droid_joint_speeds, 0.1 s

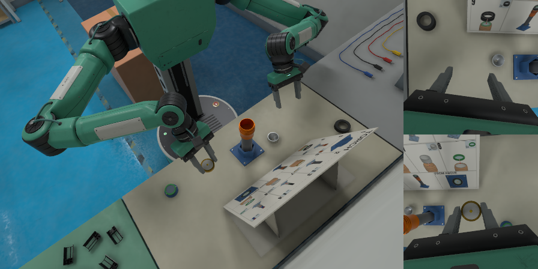R joints 90 48 -83 112 -107 80 52, 625 -195 200, 42 10 -90, 21 -98 -1, 41. L joints 52 44 -50 126 -129 101 56, 543 198 120, 42 -5 -91, -11 -99 0, 73. Torso joints 581. Base. Camera 946 -290 868, -52 17 -84, 51 85 -15

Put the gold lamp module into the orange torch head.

[0.09, -0.29, 0.06, 0.30, 0.05, 0.21, 0.28, 0.72, 0.00, 0.00, 0.00, 0.00, 0.00, 0.00, 0.00, 0.34, 0.000, 0.000, 0.000, 0.00]
